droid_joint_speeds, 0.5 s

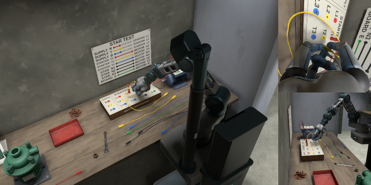R joints 73 -101 36 99 5 10 57, 616 76 880, 54 19 -82, 75 -56 36, 0, tips 0 -17 158, 23 0 161, 0 -23 98, 2 0 145. Torso joints 570. Base. Camera -532 624 2006, 67 -32 -67, -49 -87 -7

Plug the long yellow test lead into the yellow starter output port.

[0.00, 0.00, 0.00, 0.00, 0.00, 0.00, 0.00, 1.00, 0.000, 0.000, 0.000, 0.000, 0.000, 0.000, 0.000, 0.000, 0.000, 0.000, 0.000, 0.000, 0.000, 0.000, 0.000, 0.000]
